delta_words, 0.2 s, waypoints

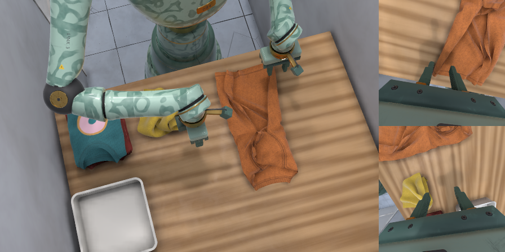R 5 1104 268, 6 99 -10, 26 -11 -96, 60. L 262 1199 494, 9 99 -10, -97 7 -24, 38. Base. Camera 1302, -1 97 25, 100 1 0

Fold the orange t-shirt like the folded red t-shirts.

R right 0 L right 5 down 7 away 19 tipaway 1 ccw 1 open 3 B500500500
